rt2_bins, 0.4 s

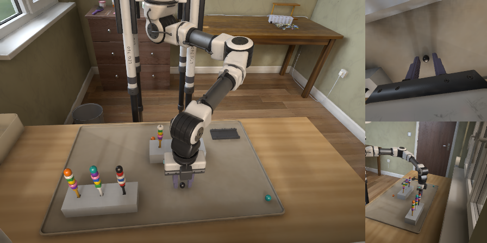R 796 38 802, 0 0 -100, 0 100 0, 32. Base. Camera 1180 -34 1366, -76 12 -63, 11 99 5

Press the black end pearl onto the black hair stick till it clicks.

0 128 128 127 128 128 128 255 128 128 128
